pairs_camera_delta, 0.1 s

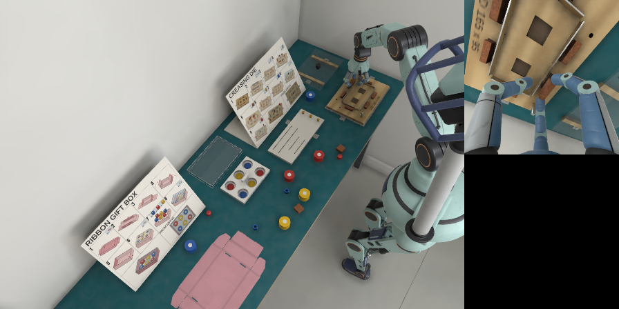R 582 -348 1821, 9 54 84, -81 -46 38, 38, tips 0 -25 145, 26 11 146, -26 12 146. Base. Camera 1443, -8 -54 -84

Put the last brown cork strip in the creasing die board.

position x=+1 y=+4 z=+6 rotation rx=+0.2 ry=+0.0 rz=+0.0 grip=-15 thumb thumb_x=+0 thumb_y=+0 thumb_z=+0 index index_x=-8 index_y=-1 index_z=-2 middle middle_x=+8 middle_y=-1 middle_z=-2 | base forward=+0 left=+0 turn_left=+0.0
